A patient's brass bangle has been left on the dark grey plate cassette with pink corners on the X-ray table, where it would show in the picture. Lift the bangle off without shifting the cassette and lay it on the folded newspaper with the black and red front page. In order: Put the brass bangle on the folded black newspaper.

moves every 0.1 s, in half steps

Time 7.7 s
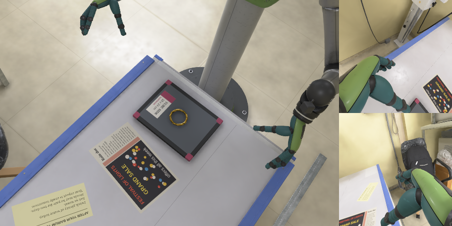C564 R472726427504556418403481483096t515488623i521606624m504606625r487607622l472604602e520762529 L595742340425566498465463586096t515512623i521394624m504394625r487393622l472396602e672750414

hold
Rm500498500
Ri498500500m500481499r500489501l500498501
Ri496500500m500456485r500458494l502476507
Ri495500500m502445462r502437467l506446496
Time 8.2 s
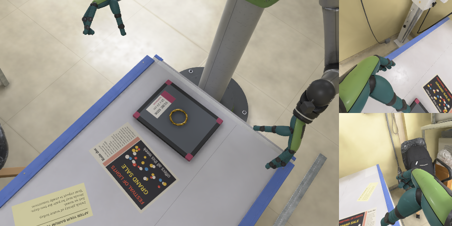C564 R472726427504556418403481483086t515488623i518605624m504571617r487576620l473588608e520762529 L595742340425566498465463586096t515512623i521394624m504394625r487393622l472396602e672750414

Rm502460457r503450448l507440468
Ri498500500m502483470l505463455
Rl501489465
Rm500499494l500500486
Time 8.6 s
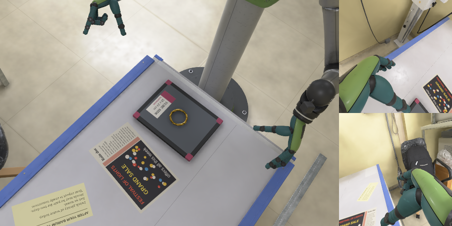C564 R472726427504556418403481483072t515488623i515605624m506543579r490539571l478538564e520762529 L595742340425566498465462586096t515512623i521394624m504394625r487393622l472396602e672750414

Ri500499500m500500495r500501495l500501494
R507504495500498498500t500506501i500494501
R521510486502494498500t500511501i500489501
R537522477503490496500t500512501i500486498
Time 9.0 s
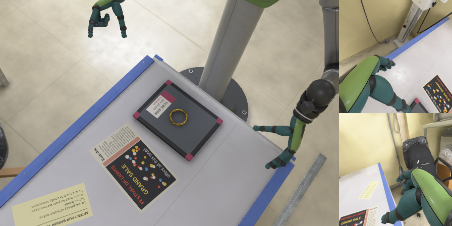C564 R474727426506557418403482481062t515494624i515598625m506543574r490540566l479539560e521762529 L595742340425566498465463586096t515512623i521394624m504394625r487393622l472396602e672750414

R549534469505488493500t500511499i500486492
R558546462506486491500t500511493i500486485
R565556460505484493500t500513485i500489486
R567562460505484493500t500510484i501490491
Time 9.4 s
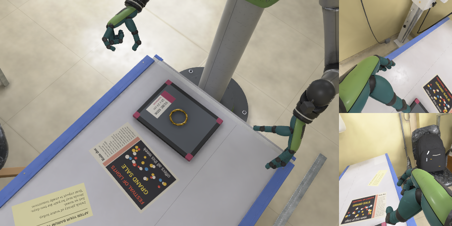C564 R489738417519560422406489469033t516513614i516577609m506543574r490540566l479539560e526764527 L595742340425566498465463586096t515512623i521394624m504394625r487393622l472396602e672750414

R564566462506484491500t501509489i502490497
R562570463506484491500t501511495i501491499
R560572463505484493500t501510499e520504504
R558572462503484493500t501507500i500499500e514502503
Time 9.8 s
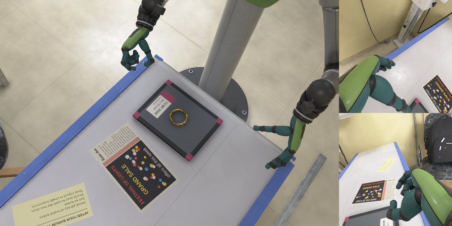C564 R502753409531561428410496458016t517524607i517567608m506543574r490540566l479539560e532765527 L595742340425566498465463586096t515512623i521394624m504394625r487393622l472396602e672750414

R558574464505484493500t500503499i501494498m500500499r500500498l500500499e502500502
R560576465507488495500t499496499i500497500m500501500r500500499l501500500e496500497
R556574462510496502500t500501500m500500501r500500501e496500491
R557574460513500507500t501503500i500501501m500500501r500500501e488500479
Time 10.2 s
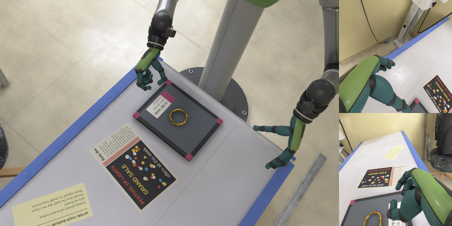C564 R515770401537565434412500452014t517525606i518565608m506543574r490540566l479539560e533765526 L595742340425566498465463586096t515512623i521394624m504394625r487393622l472396602e672750414

R557574460517500509500t501504500e488500467
R550568461517500509500t501503499i501496499m500500499e487500461
R544556464515500509500t501510496i502488495m500500497r500500497l500500498e481498460
R532546472511500506500t500502499i500497499m500501500r500500499l500500499e484498466
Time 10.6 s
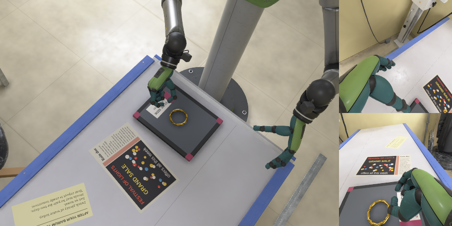C564 R526784393532575442412500452003t518533604i519558605m506543572r490540565l479539559e529765518 L595742340425566498465463586096t515512623i521394624m504394625r487393622l472396602e672750414

R520530481t500498501i499505501m500500501r500500501l500500501e490498480
R512516488m500500502l500500501e490498488
R503506494i499504502
hold
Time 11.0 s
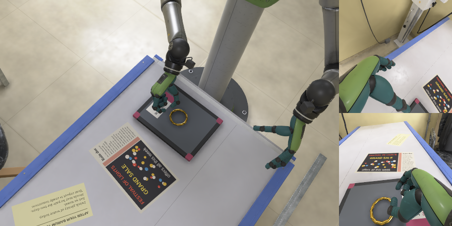C564 R528788390532575442412500452010t518529606i517565608m506543574r490540566l479539560e528765515 L595742340425566498465463586096t515512623i521394624m504394625r487393622l472396602e672750414

hold
R500502500502500500500
R506508491504500503500e489496486
R510514481507500505500e477492471
R511520474515500509500e473488452
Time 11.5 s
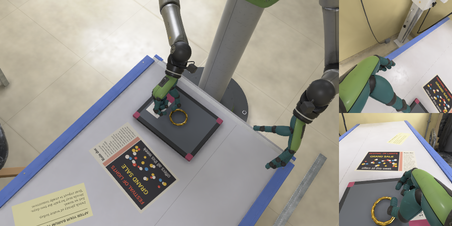C564 R529790388530579446412500452010t518529606i517565608m506543574r490540566l479539560e525764512 L595742340425566498465463586096t515512623i521394624m504394625r487393622l472396602e672750414

R513524474522500512500e477486441
R510526478520500512500e489490449
R507528487515500507500
R501526494507500503500
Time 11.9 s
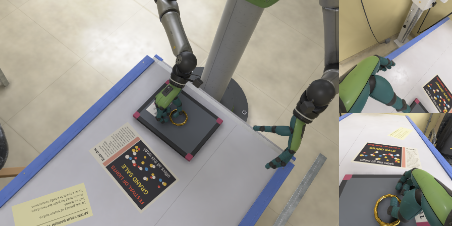C564 R531796384524587456412500452010t518529606i517565608m506543574r490540566l479539560e523762502 L595742340425566498465463586096t515512623i521394624m504394625r487393622l472396602e672750414

R500518498t500502501i501497500
R500510500t500505501i501495500
R502506500i501494499
Ri500494500
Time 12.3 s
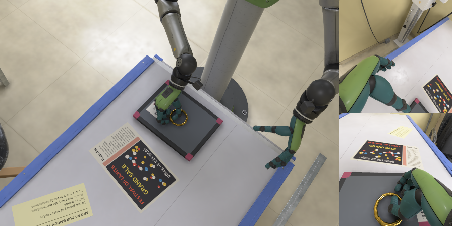C564 R531798384524587456412500452003t518533607i519560608m506543574r490540566l479539560e524762502 L595742340425566498465463586096t515512623i521394624m504394625r487393622l472396602e672750414

R500502500i500495500
Rt499502499i500495500
Rt500502500i501495500
Rt500503500i501495500
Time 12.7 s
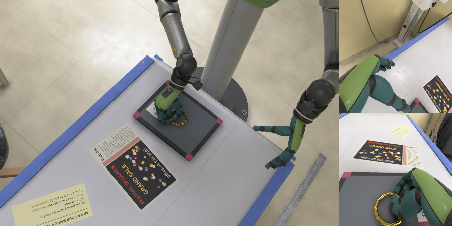C564 R531798384524587456412500452000t518535607i519554609m506543574r490540566l479539560e524762502 L595742340425566498465462586096t515512623i521394624m504394625r487393622l472396602e672750414

Rt500500499i500498499
Rt500505497i501495496m500500498r500500498l500500498
Rt501509494i502492493m500500497r500500497
R500498500t500507496i501494496m500500497r500500497l501500497
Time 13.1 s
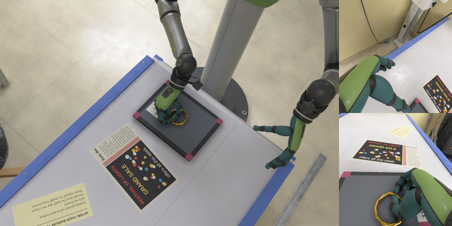C564 R531798384524587456412500452000t518536606i521553608m506543572r490540564l479539558e524762502 L595742340425566498465462586096t515512623i521394624m504394625r487393622l472396602e672750414

R500492500t500504498i500496498m500500497r500500497
R500486500m500500497r500500497l501501497
R498476498i500496498m500500497r500500497
R496468497t501505498i500495497m500500497r500500497l500500498
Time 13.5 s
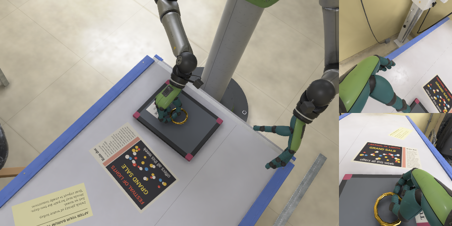C564 R530795384524587456412500452000t518536606i519553608m506543568r491540561l479540555e523762502 L595742340425566498465462586096t515512623i521394624m504394625r487393622l472396602e672750414

R493460493m500500497r500500497l500500498
R488456489e481490482
R483460484m500500497r500501498l500501498e466482475
R481470482e458478476
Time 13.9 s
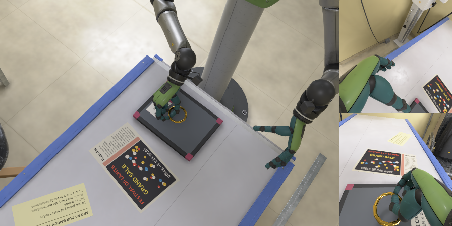C564 R528786382524587456412500452000t518536606i519553608m506544565r491540558l479540552e519760498 L595742340425566498465463586096t515512623i521394624m504394625r487393622l472396602e672750414

R488484488
Rm500501499r499501499l500501499
hold
R500500500
R496500499m500501499r500502499
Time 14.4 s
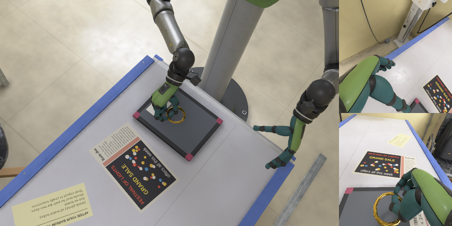C564 R527785381524587456412500452000t518536606i519553608m506544563r490541557l478542551e516758496 L595742340425566498465462586096t515512623i521394624m504394625r487393622l472396602e672750414

R486498489
R472496478
R458496465500504500500
R445496457500506500500
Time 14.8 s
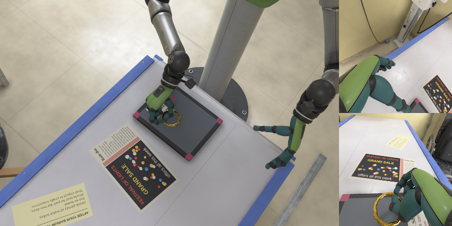C564 R521784376523587456412500453000t518536606i519553608m506545562r490543556l478542551e515757493 L595742340425566498465463586096t515512623i521394624m504394625r487393622l472396602e672750414

R438500451500508500500e484476456
R431502448500510500500t501506497i501494497
R429508446500514500500t501507497i501493497
R433514446500514500500t501508496i502492496
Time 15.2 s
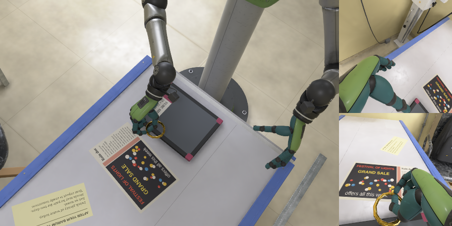C564 R507785365520587455409500459000t518536606i519553608m506545562r490543556l478542551e512752483 L595742340425566498465463586096t515512623i521394624m504394625r487393622l472396602e672750414

R431522448500516500500t501510495i502491494
R436530451500518500500t501511494i502490493
R447538459500516502500t502512493i501489492
R461544470500510502500
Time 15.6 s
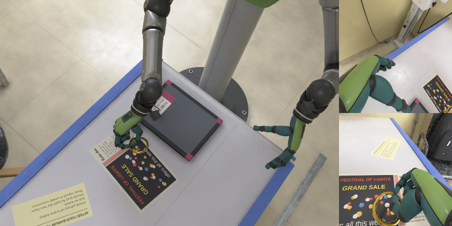C564 R493791354515587453405501470000t518536606i519553608m506545562r490543556l478542551e515746471 L595742340425566498465463586096t515512623i521394624m504394625r487393622l472396602e672750414

R475544483500506500500
R487538491
R496530497
R500520498t501510495i502491494
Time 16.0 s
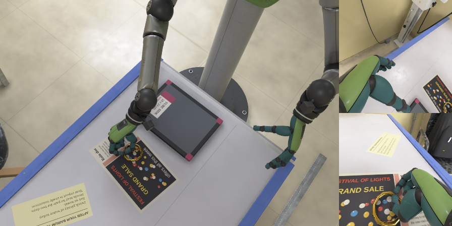C564 R489800352515587452404501473000t518536606i519553608m506545562r490543556l478542551e517743466 L595742340425566498465463586096t515512623i521394624m504394625r487393622l472396602e672750414

R500514500t501507497i501494496
R500510500t501505497i501495497
hold
R500502500
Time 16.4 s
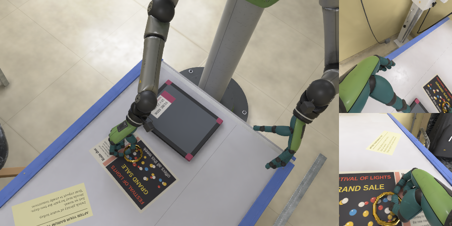C564 R490802351514587452404501473000t518536606i519553608m506545562r490543556l478542551e518743465 L595742340425566498465463586096t515512623i521394624m504394625r487393622l472396602e672750414

hold
hold
hold
R500502500t500504499i501496498
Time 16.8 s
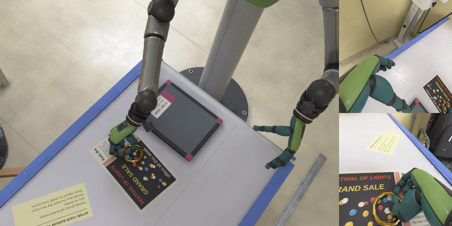C564 R489802352514587452404501473000t518536606i519553608m506545562r490543556l478542551e518743465 L595742340425566498465462586096t515512623i521394624m504394625r487393622l472396602e672750414

Rt500501499i500499499
R500502500t500499500i500501500
Rt500498500
Rt500498500i500502500
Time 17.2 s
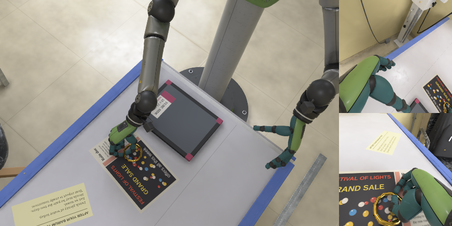C564 R489802351514587452404501473000t518534606i519554608m506545562r490543556l478542551e518743465 L595742340425566498465462586096t515512623i521394624m504394625r487393622l472396602e672750414

Rt500497500i499503500
Rt500494501i499509500m500499502r500499501l500499501
Rt499494501i498513500m500499506r500499502l501498503
Rt499497500i498513500r500498506l500498505
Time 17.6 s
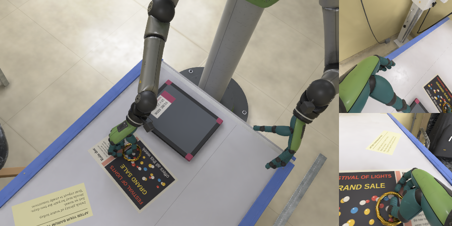C564 R490802352514587452404501473009t518529606i518561607m506544565r490542557l478540552e518743465 L595742340425566498465463586096t515512623i521394624m504394625r487393622l472396602e672750414

Rt499500500i499509500m500500506r500499504l500499503
Ri499505500m500500506l500500502
R500496500t500503499i501497499r500499505l501500504
R500488500t500507497i501491497m500499500r500500502l501500502e489500504
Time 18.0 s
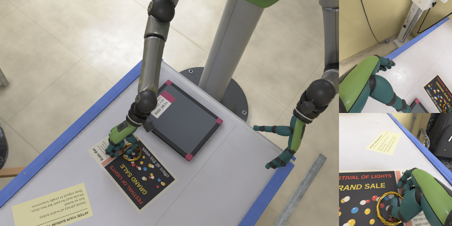C564 R490802352514587453404501473012t518530606i517569607m506544573r490541562l478539557e518743465 L595742340425566498465462586096t515512623i521394624m504394625r487393622l472396602e672750414

R500478500t501511496i502487496m500500497r500501498l500501498
R500468502498500500500t501508497m500500498r500500498l501500498
R503456507492500498500t501497510i499502510
R506442513484502497500t499472522i495528522m500500502r500500502l500500502
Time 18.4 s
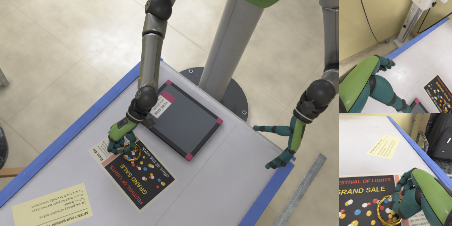C564 R490795352514586450404500473000t519538605i519558607m506544570r490540562l479539556e515744468 L595742340425566498465462586096t515512623i521394624m504394625r487393622l472396602e672750414

R509432528480502496500t499454519i495543518m500499503r500500502l500500502
R514428543479502494500t499460509i499538506m500500504
R520432557479502494500t497475499m500500502r500500502l500500502e483534580
R524438566479502494500r500500502e486532583
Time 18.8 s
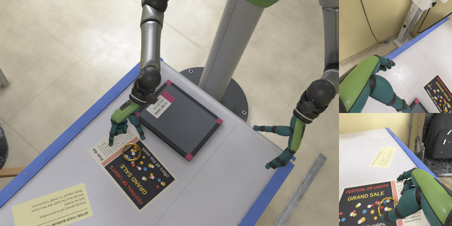C564 R493779361516576438403500475067t517492624i515604624m506543574r490541564l479539558e511751483 L595742340425566498465462586096t515512623i521394624m504394625r487393622l472396602e672750414

R527446572481502494500i500502500e492530584
R524450574483502495500
R524458568486500497500
R520470557490500498500
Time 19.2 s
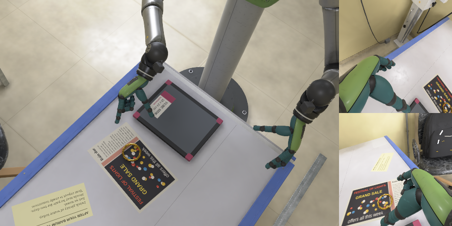C564 R498768376517568428403499476071t515488623i515604624m506543574r490541566l479540559e511757500 L595742340425566498465462586096t515512623i521394624m504394625r487393622l472396602e672750414

R516480542493500497500
R511486529494500497500
R506492513
R501498504
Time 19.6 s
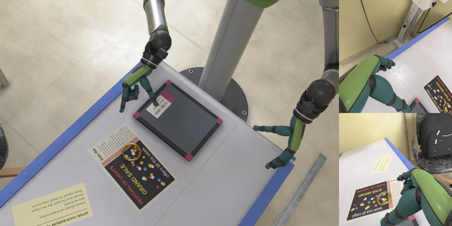C564 R500764382518564426403500476071t515488623i515603624m506543574r490541566l479540559e512759507 L595742340425566498465462586096t515512623i521394624m504394625r487393622l472396602e672750414

hold
hold
hold
hold
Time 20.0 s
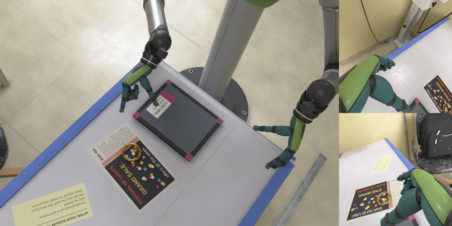C564 R500764383518564426403500476071t515488623i515603624m506543574r490541566l479540559e512759507 L595742340425566498465462586096t515512623i521394624m504394625r487393622l472396602e672750414

hold
hold
hold
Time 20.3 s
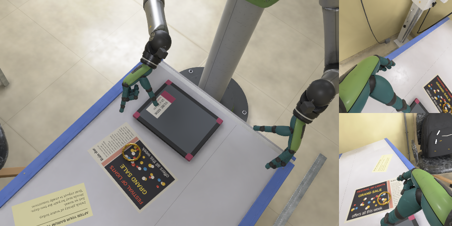C564 R500764382518564426403500476071t515488623i515603624m506543574r490541566l479540559e512758507 L595742340425566498465463586096t515512623i521394624m504394625r487393622l472396602e672750414

hold
hold
hold
hold
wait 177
done
